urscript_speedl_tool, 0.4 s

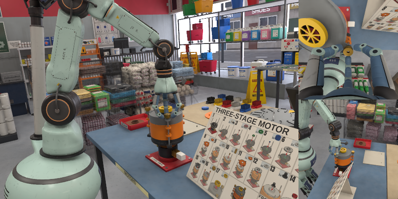R 48 283 897, 0 100 0, 3 0 -100, 34, tips 0 -25 146, 21 12 147, -22 12 146. Base. Camera 1327, -2 24 97, 100 8 0

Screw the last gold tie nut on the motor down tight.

speedl(in_tool([-0.001, 0.000, 0.000, -0.01, 0.00, -2.17]), a=5)
rq_move(195)
set_thumb([0.000, 0.000, 0.000])
set_index([0.000, 0.000, 0.000])
set_middle([0.000, 0.000, 0.000])
set_base([0.000, 0.000, 0.000])
